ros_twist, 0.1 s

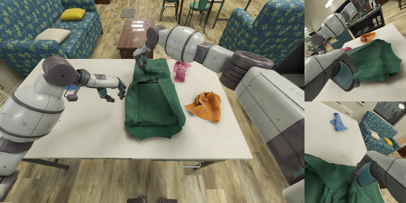R 872 69 867, -5 -10 -99, 48 87 -11, 0, tips 20 50 154, 30 61 154, 6 65 154. L 552 178 941, 4 -7 -100, -49 87 -9, 23, tips 21 -36 153, 30 -79 154, 6 -79 154. Base. Head 0 55. Camera 193 0 1421, 57 0 -82, 0 -100 0

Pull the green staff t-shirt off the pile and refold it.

right_twist: {linear: {x: 0.010, y: 0.009, z: -0.003}, angular: {x: 0.00, y: 0.00, z: 0.00}}
right_gripper: {position: 0.001}
right_thumb: {thumb_x: 0.000, thumb_y: 0.000, thumb_z: 0.000}
right_index: {index_x: 0.000, index_y: 0.000, index_z: 0.000}
right_middle: {middle_x: 0.000, middle_y: 0.000, middle_z: 0.000}
left_twist: {linear: {x: 0.000, y: 0.000, z: 0.000}, angular: {x: 0.00, y: 0.00, z: 0.00}}
left_gripper: {position: 0.023}
left_thumb: {thumb_x: 0.000, thumb_y: 0.000, thumb_z: 0.000}
left_index: {index_x: 0.000, index_y: 0.000, index_z: 0.000}
left_middle: {middle_x: 0.000, middle_y: 0.000, middle_z: 0.000}
cmd_vel: {linear: {x: 0.000, y: 0.000}, angular: {z: 0.00}}
head: {pan: 0.00, tilt: 0.00}
